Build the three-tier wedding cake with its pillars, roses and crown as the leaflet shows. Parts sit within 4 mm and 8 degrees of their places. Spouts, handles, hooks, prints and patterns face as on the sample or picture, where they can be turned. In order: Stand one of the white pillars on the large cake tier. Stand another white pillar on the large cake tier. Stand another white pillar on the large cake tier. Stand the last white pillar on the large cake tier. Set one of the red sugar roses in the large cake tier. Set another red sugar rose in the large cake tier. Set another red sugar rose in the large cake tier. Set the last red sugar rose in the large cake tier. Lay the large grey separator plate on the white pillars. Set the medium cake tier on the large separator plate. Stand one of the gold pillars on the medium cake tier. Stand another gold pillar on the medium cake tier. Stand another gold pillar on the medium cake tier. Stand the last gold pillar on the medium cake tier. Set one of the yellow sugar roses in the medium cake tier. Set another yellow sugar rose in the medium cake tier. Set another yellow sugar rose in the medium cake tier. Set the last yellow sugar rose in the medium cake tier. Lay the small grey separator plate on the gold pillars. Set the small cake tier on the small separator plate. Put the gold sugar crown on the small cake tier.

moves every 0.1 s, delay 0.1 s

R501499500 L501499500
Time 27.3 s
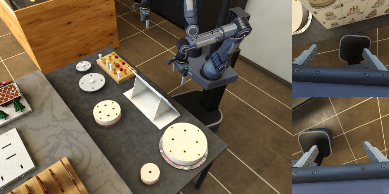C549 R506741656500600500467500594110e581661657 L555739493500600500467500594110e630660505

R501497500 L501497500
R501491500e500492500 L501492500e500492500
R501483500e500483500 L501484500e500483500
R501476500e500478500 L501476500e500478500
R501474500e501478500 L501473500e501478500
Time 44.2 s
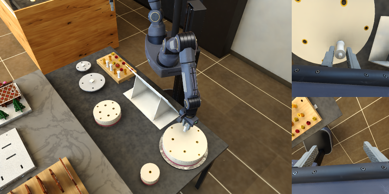C549 R439716679500600500480500598110e514637671 L564783430500600500442500582035e553662476

L501498501
L500497501
L500491501
L501483501
L500473501
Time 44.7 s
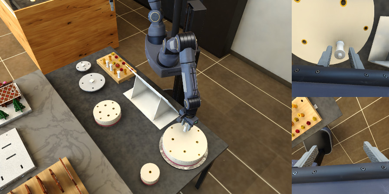C549 R439716679500600500480500598110e514637671 L563782430500600501442499581039e553661477

L497466501
L484465504
L469469508
L457474512
L452480515
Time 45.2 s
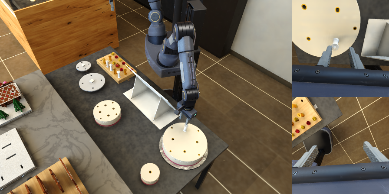C549 R439716679500600500480500598110e514637671 L557766432500600500442500581039e550652486

L448484517500499500500
L448487517
L448489519
L448491521
L450492522
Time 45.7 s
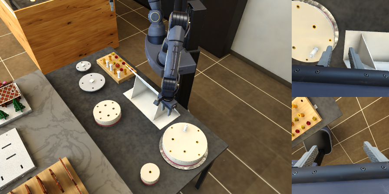C549 R439716679500600500480500598110e514637671 L529758441500600500441500581039e544644496

L449493524
L451494525
L451494528
L453495529500499500500
L453496532
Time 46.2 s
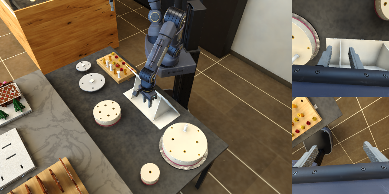C549 R439716679500600500480500598110e514637671 L503754455500600500441500581039e539642499

L455497533
L455498535
L458499536
L459499538
L460499539
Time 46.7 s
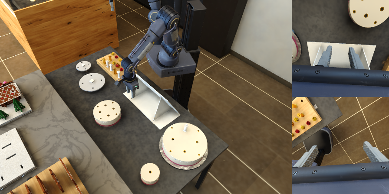C549 R439716679500600500480500598110e514637671 L479753474500600500441500580039e531643501

L462500541501499501500
L463501543
L466502544
L467502547500500500500
L470503546
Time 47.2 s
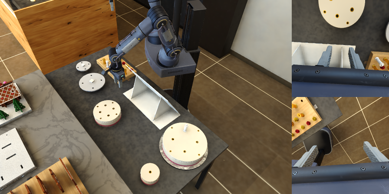C549 R439716679500600500480500598110e514637671 L459754497500600500440500580039e518645505

L471504549
L474505550
L476504550
L478505550500499501500
L479507552e474509521
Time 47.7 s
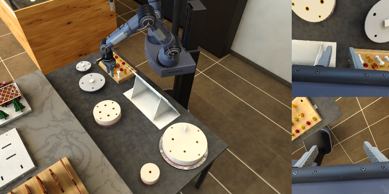C549 R439716679500600500480500598110e514637671 L444756523500600500440500580039e504648515

L481508553
L484508552
L485509552
L487511553
L488512553
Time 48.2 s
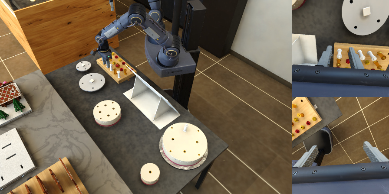C549 R439716679500600500480500598110e514636671 L435761552500600500439500579039e492653529

L490514554
L492516553500499500500
L493519552
L494523550
L496529543
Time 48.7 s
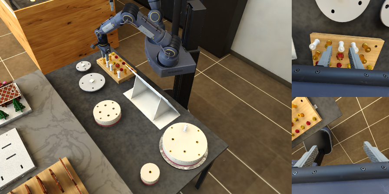C549 R439716680500600500480500598110e514636671 L430769580500600499438501579039e482662548

L498535536
L499537522
L500536508e487526507
L500530500e489521501
L501521498e493515503
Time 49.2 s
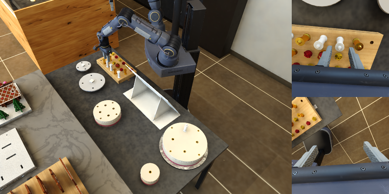C549 R439716680500600500480500598110e514636671 L429788596500600499438501579039e475676561

L501510499e497507502
hold
hold
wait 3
L501499498
hold
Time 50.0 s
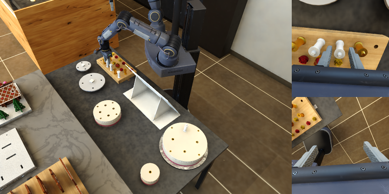C549 R439716680500600500480500598110e514636671 L429794596500600500438500579039e473680562

hold
L502499499
hold
L501499500500500500461
L501499500
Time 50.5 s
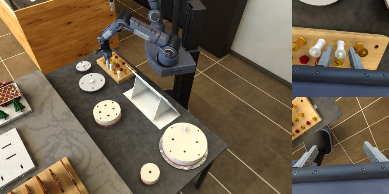C549 R439716680500600500480500598110e514636671 L429794596500600500438500579039e473680561

hold
hold
L501499499
hold
hold
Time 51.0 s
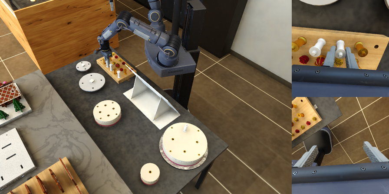C549 R439716680500600500480500598110e514636671 L429794596500600500438500579022e473680562

hold
L501498499
L501491499
L501483499
L502475500
L502469499
L502465497
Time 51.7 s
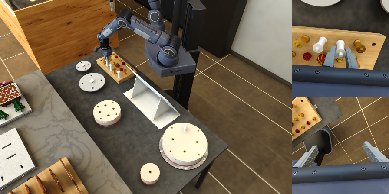C549 R439716680500600500480500598110e514636671 L429787596500600500438500579022e475675560

L503462493
L508465480
L512468465
L516475454
L519480448
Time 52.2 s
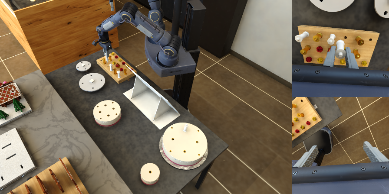C549 R439716680500600500480500598110e514636671 L431769588500600500438500579022e482662552

L520485448
L521487447
L522490448500501500500
L523491448e524487465
L524492448
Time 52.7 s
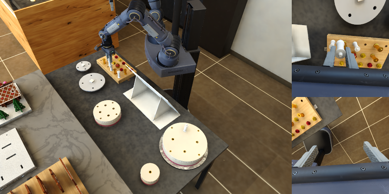C549 R439716680500600500480500598110e514636671 L441761560500600500439500579022e493650534

L525494448
L526495448
L526495450
L527495450
L529496449
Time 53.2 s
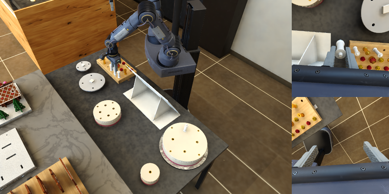C549 R439716679500600500480500598110e514636671 L453758532499600500439499579022e507644518

L529497450
L530498450
L531499451500501500500
L532499452
L533499452
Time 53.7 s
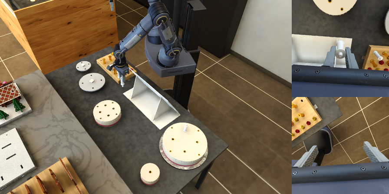C549 R439716679500600500480500598110e514636671 L467757505500600501440499580022e522642508

L533500454
L533500454
L534501454
L536501455
L537502456
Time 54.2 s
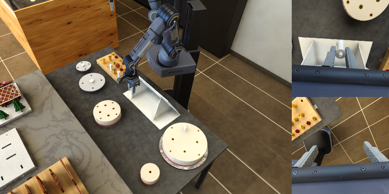C549 R439716679500600500480500598110e514636671 L484757480499600501440499580022e532641503

L537502457
L538503457
L538504458
L538504458499501500500
L539505459
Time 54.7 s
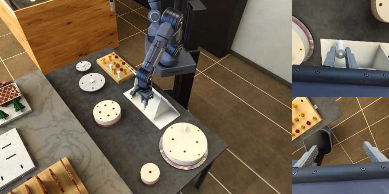C549 R439716679500600500480500598110e514637671 L503759456500600501440499580022e537644498

L540506460
L541507461
L541508462
L542510463
L542512464
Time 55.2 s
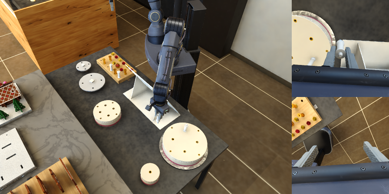C549 R439716679500600500480500598110e514637671 L523763433499600500440499580022e539650488

L540515466500501500500
L536518471
L526519480
L514515490
L506508496
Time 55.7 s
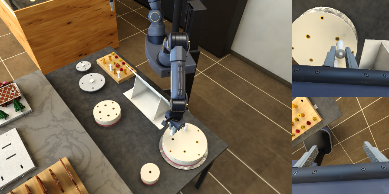C549 R439716679500600500480500598110e514637671 L542772416499600501441499581022e544663476

hold
L500499501
hold
hold
hold
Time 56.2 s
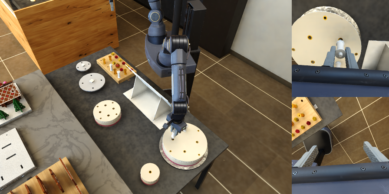C549 R439716679500600500480500598110e514637671 L543774415500600501441499581022e544664474

hold
L500499502
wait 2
L501499501
hold
L501501501
L501504501
L501509501
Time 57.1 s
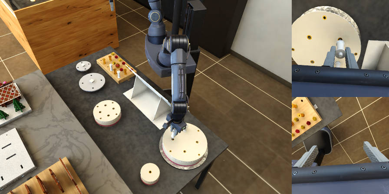C549 R439716679500600500480500598110e514637671 L543774415500600501441499581022e544664475

L501513501
L501515501
L501516501
L501516501
L500515501
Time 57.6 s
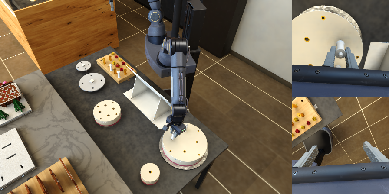C549 R439716679500600500480500598110e514636671 L543780415499600500441500581022e544668472

L500511501
hold
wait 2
L501505501500500500513
L501503501500500500517
L501502501
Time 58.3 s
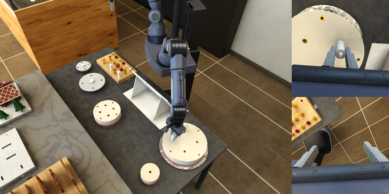C549 R439716679500600500480500598110e514637671 L543783415499600500441500581022e544669471

hold
hold
hold
hold
L500498501
L500491501
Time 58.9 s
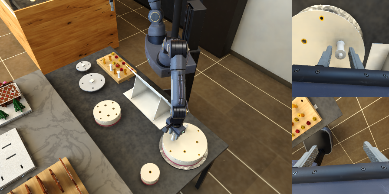C549 R439716679500600500480500598110e514637671 L543783415500600500441500581039e544670471

L501482501
L501472501
L497468504
L486469513
L474475523
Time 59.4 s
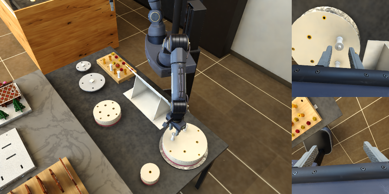C549 R439716679500600500480500598110e514637671 L542771416500600500441500581039e544663475

L464480531
L460485536
L458490539500499500500
L458492540
L459494541
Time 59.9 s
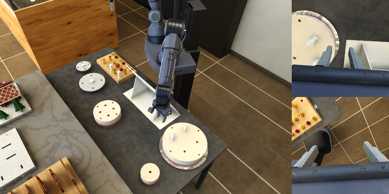C549 R439716679500600500480500598110e514637671 L522763435500600500440500580039e539651487

L461496541
L460497542
L462497542
L463498543e494494510
L463499545e493496508
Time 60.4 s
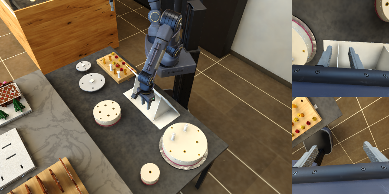C549 R439716679500600500480500598110e514637671 L501761457500600500441500580039e535644497

L464500546501499500500
L465501545
L465501547
L467501546
L467502549
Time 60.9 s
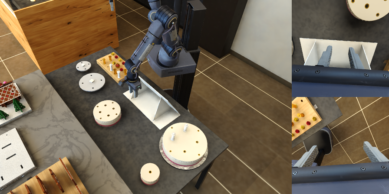C549 R439716679500600500480500598110e514636671 L482762482500600500440500580039e529643502

L470502547
L470503549
L471504548
L471504551500499501500
L472504550
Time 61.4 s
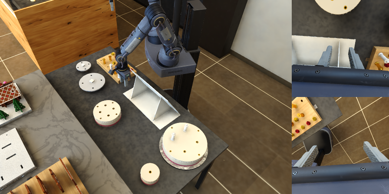C549 R439716679500600500480500598110e514636671 L467764509500600500440500580039e517643508

L473505551
L475506551
L477506551
L478507551
L478508552
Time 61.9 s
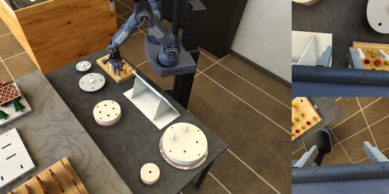C549 R439716679500600500480500598110e514636671 L453767537500600500439500579039e502647522

L478509553
L480509552
L481511553500499500500
L483513551e478520531
L484516551e479522531
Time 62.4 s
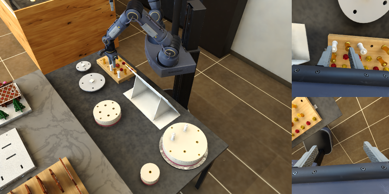C549 R439716679500600500480500598110e514636671 L442773566500600499438501579039e489654540

L486520546
L489525539
L494531524
L498532509
L500528500
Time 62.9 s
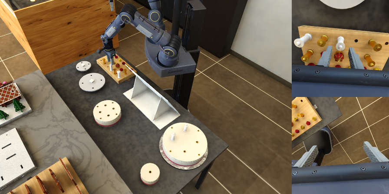C549 R439716680500600500480500598110e514636671 L437786585500600499438501579039e480666556

L500520499
L501511499
hold
hold
hold
hold
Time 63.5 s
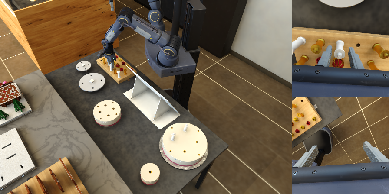C549 R439716680500600500480500598110e514636671 L437794585500600500438500579039e476673558

hold
L502499498
hold
hold
L501500499
hold
hold
L501499499500500500461
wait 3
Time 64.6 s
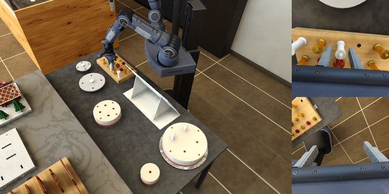C549 R439716680500600500480500598110e514636671 L437794585500600500438500579039e476672558

hold
hold
hold
hold
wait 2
L501495500
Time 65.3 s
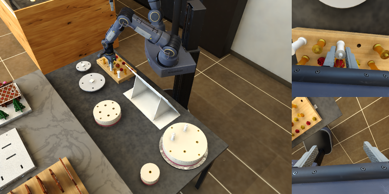C549 R439716680500600500480500598110e514636671 L437794585500600500438500579022e476672558

L501487500
L501479500
L501472499
L502468495
L505466486
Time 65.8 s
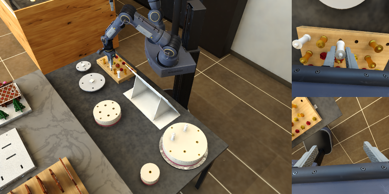C549 R439716680500600500480500598110e514636671 L437784585500600500438500579022e479667556

L509468473
L512473460
L515479451
L518484449
L519487447
